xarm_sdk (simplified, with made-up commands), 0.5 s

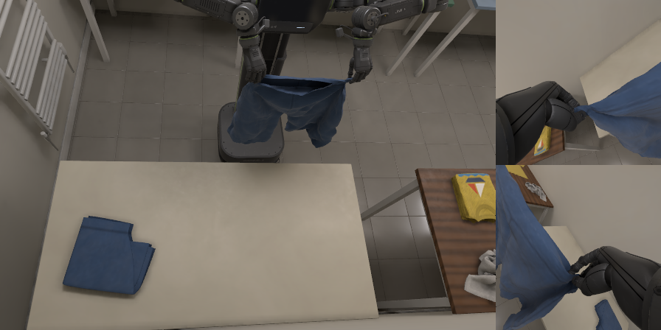R 419 -167 535, 1 0 -100, 92 38 1, 0, tips 13 42 101, 25 46 105, 3 48 105, -11 42 102, -24 43 92. L 418 174 535, 1 -1 -100, -99 -14 0, 0, tips 16 -41 101, 14 -53 106, 4 -42 103, -10 -42 102, -23 -44 92. Base. Camera 1142 -364 1445, -39 14 -91, 8 99 12
right.set_servo_cartesian([419.2, -167.0, 534.6, 179.5, 0.1, 112.3])
right.set_gripper_position(0)
right.move_thumb(13.5, 42.1, 101.0)
right.move_index(25.3, 46.0, 104.8)
right.move_middle(2.7, 47.9, 105.0)
right.move_ring(-10.8, 41.5, 101.8)
right.move_little(-23.5, 43.2, 91.9)
left.set_servo_cartesian([418.1, 174.0, 534.9, -179.7, -0.4, -81.7])
left.set_gripper_position(0)
left.move_thumb(15.9, -41.4, 100.8)
left.move_index(13.8, -53.3, 105.9)
left.move_middle(4.0, -42.3, 103.3)
left.move_ring(-10.3, -42.4, 102.3)
left.move_little(-23.5, -44.1, 92.1)
base.move(0.0, 0.0, 0.0)

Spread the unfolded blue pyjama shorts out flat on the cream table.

right.set_servo_cartesian([423.0, -167.6, 533.6, 179.8, 0.1, 112.3])
right.move_thumb(16.8, 63.2, 87.2)
right.move_index(16.3, 31.1, 97.8)
right.move_middle(4.0, 39.3, 100.5)
right.move_ring(-10.8, 41.3, 101.7)
right.move_little(-23.4, 43.1, 91.9)
left.set_servo_cartesian([422.1, 174.5, 534.1, -179.9, -0.3, -81.7])
left.move_thumb(16.7, -61.7, 88.7)
left.move_index(17.0, -31.2, 96.8)
left.move_middle(4.3, -37.3, 100.7)
left.move_ring(-10.3, -43.0, 102.3)
left.move_little(-23.3, -44.9, 92.2)
base.move(1.0, 0.0, 0.0)
